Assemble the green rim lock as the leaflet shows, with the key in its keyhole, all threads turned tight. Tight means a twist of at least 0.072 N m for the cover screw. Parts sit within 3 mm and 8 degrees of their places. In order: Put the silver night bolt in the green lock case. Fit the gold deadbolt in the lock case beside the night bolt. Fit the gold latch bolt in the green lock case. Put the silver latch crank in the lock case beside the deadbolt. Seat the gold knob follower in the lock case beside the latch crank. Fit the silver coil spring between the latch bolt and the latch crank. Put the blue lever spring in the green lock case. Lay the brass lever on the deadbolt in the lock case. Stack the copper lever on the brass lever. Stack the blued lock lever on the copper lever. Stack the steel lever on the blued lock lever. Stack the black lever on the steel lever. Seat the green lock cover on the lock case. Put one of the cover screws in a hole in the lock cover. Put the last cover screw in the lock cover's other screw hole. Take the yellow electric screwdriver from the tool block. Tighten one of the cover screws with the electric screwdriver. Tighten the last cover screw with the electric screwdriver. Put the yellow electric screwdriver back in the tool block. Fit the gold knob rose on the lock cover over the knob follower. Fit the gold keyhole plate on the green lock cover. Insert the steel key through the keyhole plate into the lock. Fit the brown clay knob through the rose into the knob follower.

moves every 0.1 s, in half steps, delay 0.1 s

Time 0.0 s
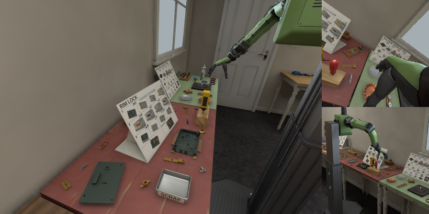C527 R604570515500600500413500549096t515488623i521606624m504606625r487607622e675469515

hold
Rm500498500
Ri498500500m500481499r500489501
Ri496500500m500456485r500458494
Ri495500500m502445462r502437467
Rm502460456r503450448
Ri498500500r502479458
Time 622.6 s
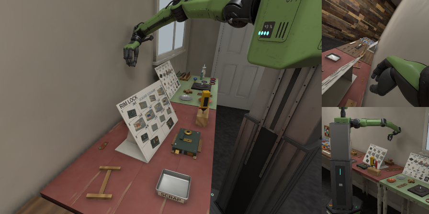C527 R459545470500597474457477413017t515531624i524563625m506563625r490540566e524476475

hold
R501500498
R500508500e500508500
R500518500e500518500
R500528500e500530500
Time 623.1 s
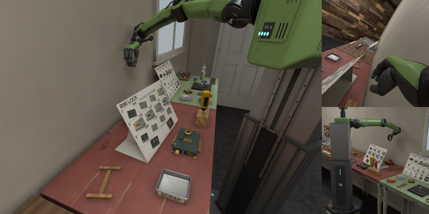C527 R459548470500597474457477413017t515531624i524563625m506563625r490540566e524478475

R500536500e500538500
R500546500e500544500
R500554500e502548501
R500558500e502550501
R500556500e502550501
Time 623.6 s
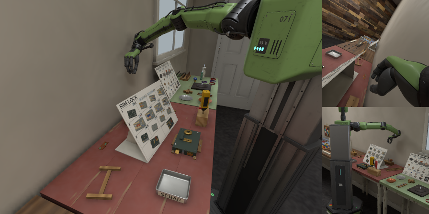C527 R459559470500597475457477413017t515531624i524563625m506563625r490540566e524489475

R498548499e500548500
R498548499e500546500
R498548499e500546500
R500548500e500548500
R499546502e500546500
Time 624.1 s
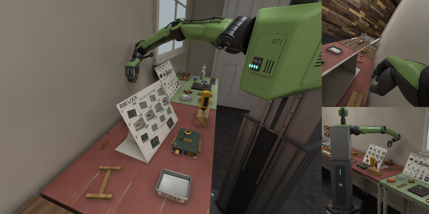C527 R459572470500597475457477413017t515531624i524563625m506563625r490540566e524502475

R499546502e500546500
R498548499e500546500
R498550499e500548500
R498550499e500548500
R499548502e500548500
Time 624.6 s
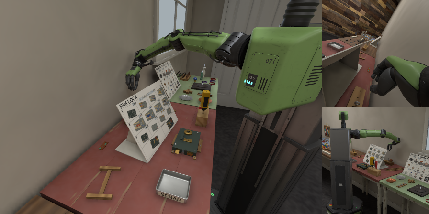C527 R459584470500597475457477413017t515531624i524563625m506563625r490540566e524514475

R499548502e500548500
R500548500e500546500
R498548499e500548500
R498548499e500548500
R497546501e500546500
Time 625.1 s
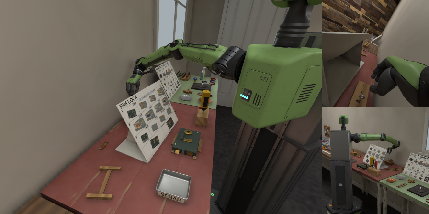C527 R459597470500597475457477413017t515531624i524563625m506563625r490540566e524526475

R500546500e500546500
R500540500e498544499
R500532500e498538499
R500520500e498526499
R500510500e500512500
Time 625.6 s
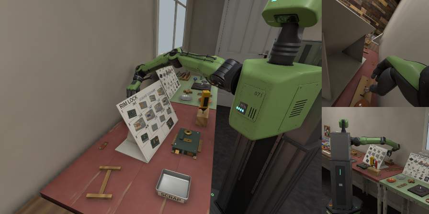C527 R459606470500597474457477413017t515531624i524563625m506563625r490540566e524537475

hold
hold
R503506499501496503500
R505512499503492506500
R503516495508488507500
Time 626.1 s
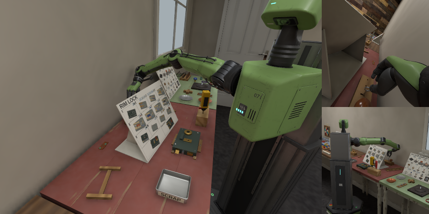C527 R459607470499597475460477411017t515531624i524563625m506563625r490540566e524537475

R501518491510484506500
R501526491511488504500
R501536494510496506500
R501532498507500504500
R500522500505500503500
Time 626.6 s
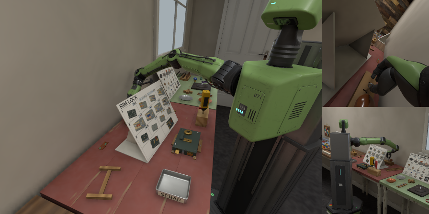C527 R459614469496598483468483407017t515531624i524563625m506563625r490540566e523537474

R500512500503500502500
R501510498
hold
R500502500
hold
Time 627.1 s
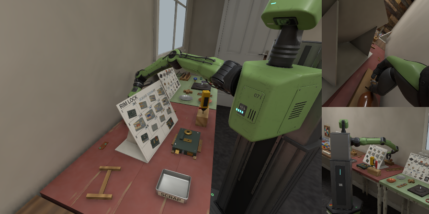C527 R459616469495599485468484407017t515531624i524563625m506563625r490540566e523537474

hold
R498500499500500500500
hold
R500500500
hold
Rt500504500i500496500m500495500
R501500503t500505500
R502500504t500505500i500495500m500494500
R502500504t500504500i500495500m500494500
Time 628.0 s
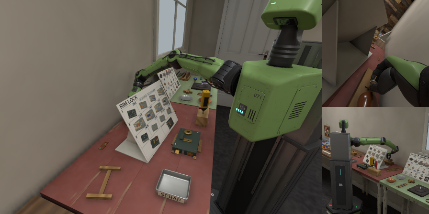C527 R460616469495599485468484407007t515535624i524558625m506557626r490540566e523537474

Rt500504500i500495500m500494500
Rt500504500i500495500m500495500
Rt500504500i500495500m500499499
Rt500505500i499499500
Rt500503499i499498499m500496498
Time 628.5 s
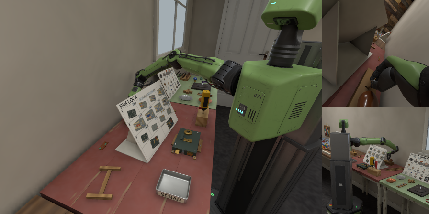C527 R460616469495599485468484407000t515539625i525553626m506554626r490540566e523538474

Rt500508497i498496498m500493498r500500498
R500490500t501511495i498492497m499491497r500500497e500490500
R500474500m499492496r500500497e500474500
R500462500t501512496m499492496r500500497e500462500
R501460498r500500497e500460500
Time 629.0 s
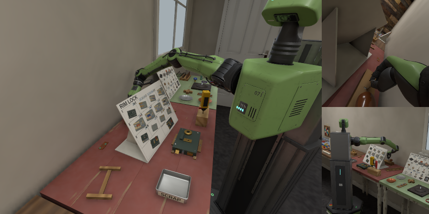C527 R459612469495599485468484407000t515540624i523552625m506551625r490540563e523533474

R501472498r500500497e502470501
R500488500
Rr500501497
hold
hold
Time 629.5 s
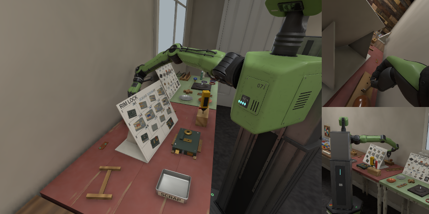C527 R460609469495599485468484407000t515541624i524553625m506551626r490541558e523530474

Rr500501498
R500498500
R500494500
R499488502498500499500
R497482501497500498500
R497470501496500495500
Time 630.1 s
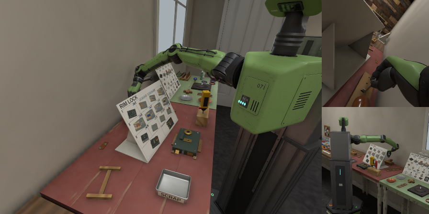C527 R459606470495599484467483407000t515541624i524553625m506551626r490542556e523529474

R495452504494500494500
R494446506492504491500
R495462504489516487500
R498488503489528482500
R498506503489534482500
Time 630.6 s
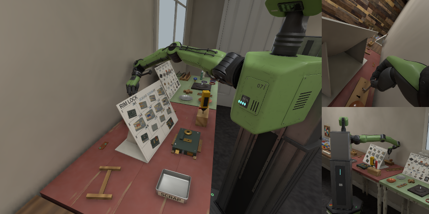C527 R458597470502597477460480411000t515541624i524553625m506551626r490542556e522528474

R497512501489534482500
R496516500488534484500
R496518500488536484500
R495518501488536484500
R495518504488534484500
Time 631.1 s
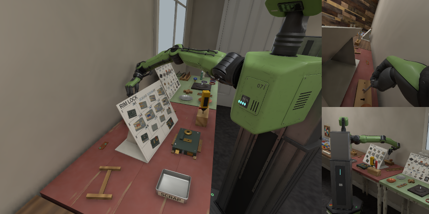C527 R458601470508594466432481430000t515541624i524553625m506551626r490542556e526532476

R495520504489532487500m500494497r500501499
R495520504490530490500
R495518504493524492500
R497512505496516495500
R499506502499508497500
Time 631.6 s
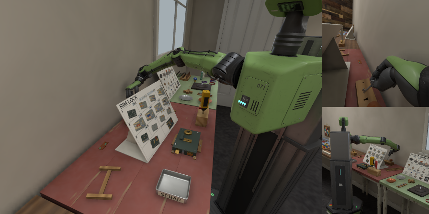C527 R457605471508590456414484451000t515541624i524553625m506551626r490543555e529535478

hold
hold
hold
R500496500
R500490500e500488500
R500480500e500478500
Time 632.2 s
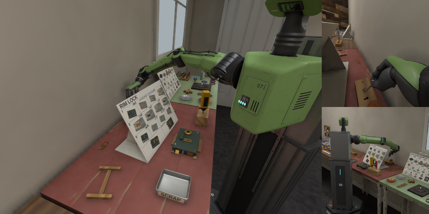C527 R456606471508589456413484452000t515541624i524553625m506551626r490543555e529535478

R501470498e502468501
R501462498e500462500
R501454498e500456500
R501446498e498452499
R500440500e498450499
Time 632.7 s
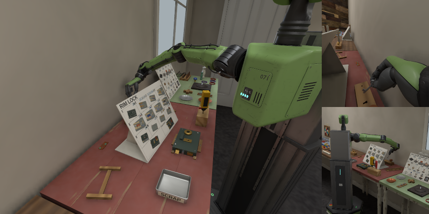C527 R456596471508589456413484452000t515541624i524553625m506551626r490543555e529524478

R501442498e498450499
R503446499e498452499
R503452499e500454500
R503454499t500511496e500454500
R504450498e500454500
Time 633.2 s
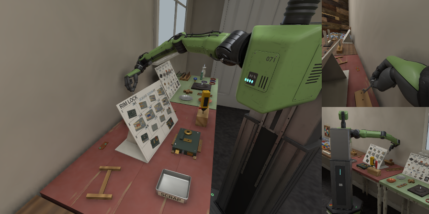C527 R456583472508589456414484452000t515541624i524553625m506551626r490543555e529512478

R501448498e500452500
R501448498e500452500
R501450498e500454500
R503450499e500454500
R503450499e500452500
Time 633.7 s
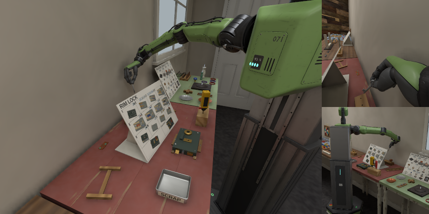C527 R456569471508589456414484452000t515541624i524553625m506551626r490543555e529499478

R504450498e500454500
R502452497e500454500
R501452498e500454500
R503450499e500452500
R503448499e500452500
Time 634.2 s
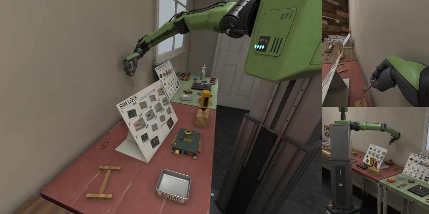C527 R456558471508589456414484452000t515541624i524553625m506551626r490543555e529487478

R501448498e500452500
R501450498e500452500
R501452498e500454500
R504452498e500454500
R504450498e500454500
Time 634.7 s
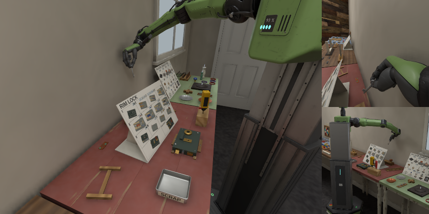C527 R456545471508589456414484452000t515541624i524553625m506551626r490543555e529474478

R503454499e500454500
R501462498e502456501
R501470498e502466501
R501480498e502478501
R500490500
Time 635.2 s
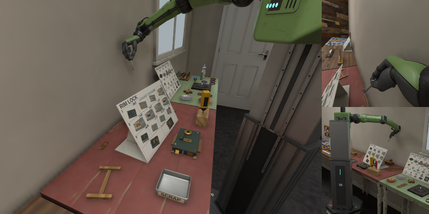C527 R456536471508590456413484452000t515541624i524553625m506551626r490543555e529464478

hold
hold
hold
hold
hold
B496500501
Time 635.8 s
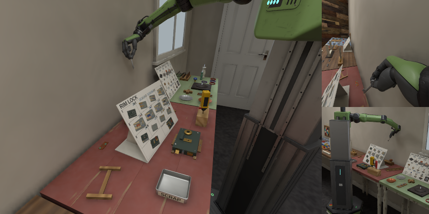C527 R456535471508589456413484453000t515541624i524553625m506551626r490543555e529464478

B487500501
B475500499
B464501493
B453501489
B444502491
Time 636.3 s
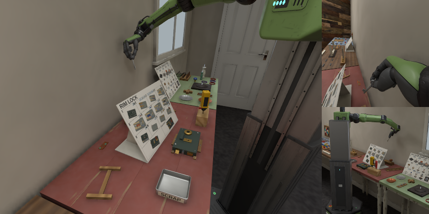C527 R466535473509590456415485450000t515541624i524553625m506551626r490543555e539464482

B437502493
B433502495
B431502497
B430502498
B431502500
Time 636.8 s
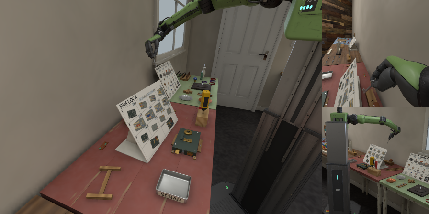C527 R494535486509590456414484451000t515541624i524553625m506551626r490543555e570464496

B435502501
B441502502
B449502503
B459502505
B470502505
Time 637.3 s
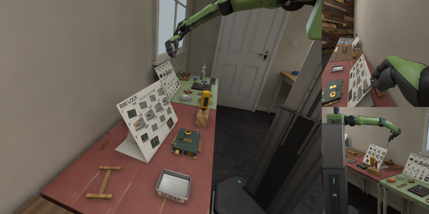C527 R523535499508589456414484451000t515541624i524553625m506551626r490543555e597464508

B481502505
B493502506
B499502512
B501502521
R496500495 B500502535
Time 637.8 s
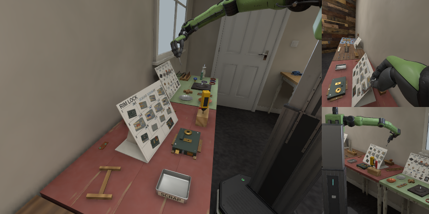C527 R526535498510589456416484449000t515541624i524553625m506551626r490543555e597464507

R502498497 B500502548
R502498497 B500502560
R500498496 B500502569
B500502575
R499500495t502511496 B500502578
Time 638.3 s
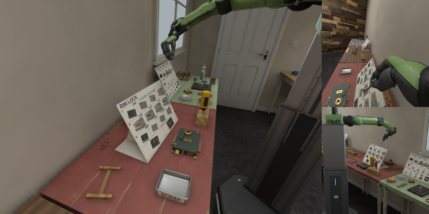C527 R508535461519589460429484431000t515541624i524553625m506551626r490543555e577464487

B500502579
B500502577
B499502572
B499502565
B499502556
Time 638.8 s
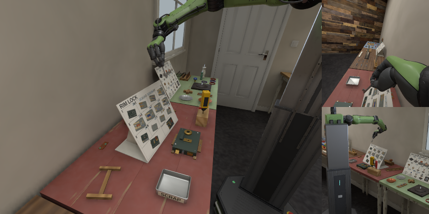C527 R499535418529589466448484416000t515541624i524553626m506551626r490543555e558464458

R501498503 B499502544
B499502530
R500498504 B499502516
R500500507
hold
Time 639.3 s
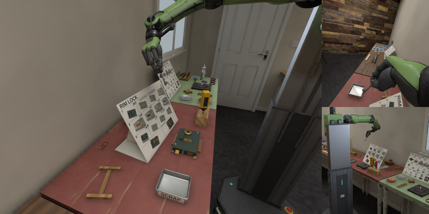C527 R498535397532590470458485410000t515541624i524553626m506551626r490543555e553464446

hold
hold
hold
R502506497500502500500 B500500500
R507534495500510500500
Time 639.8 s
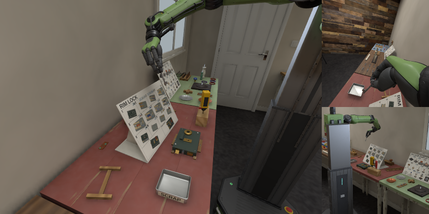C527 R498535398532590469458484411000t515541624i524553626m506551626r490543555e553464447

R515568490500520500500
R521592487500530500500
R525598484500534500500
R531596483503538499500
R533592482503540499500
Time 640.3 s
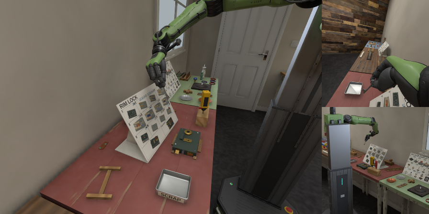C527 R503554395525589463440485422000t515541624i524553626m506551626r490543555e558474454

R534584485504540500500
R535574488504540500500
R533564491505540499500
R531556495504542498500
R528548495505542499500
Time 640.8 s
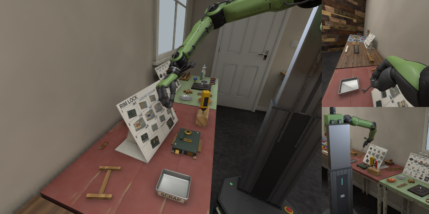C527 R511574392513591460416488447000t515541624i524553626m506551626r490543555e567487461

R529542498505540499500
R527538502506540497500
R527534506506540497500
R524528507506540497500
R524526507505540496500
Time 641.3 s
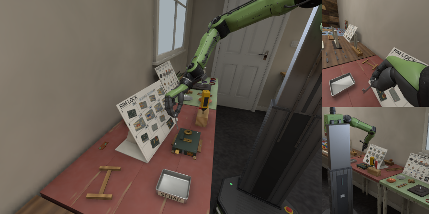C527 R518584392501592462402492480000t515541624i524553626m506551626r490543555e575498464

R524524511505540496500t500510496
R523520513507540495500
R522518515507540495500
R522518515506538494500
R521518516506538494500
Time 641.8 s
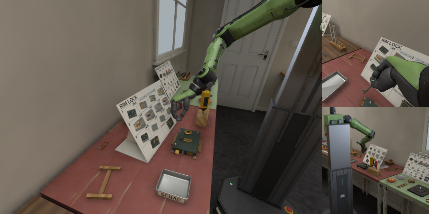C527 R523590396492594468401497515000t515541624i523553625m506551626r490543555e583509463

R521516516507540495500
R521516516508540493500
R519516515506540494500
R519516515506538494500
R521514516508538493500
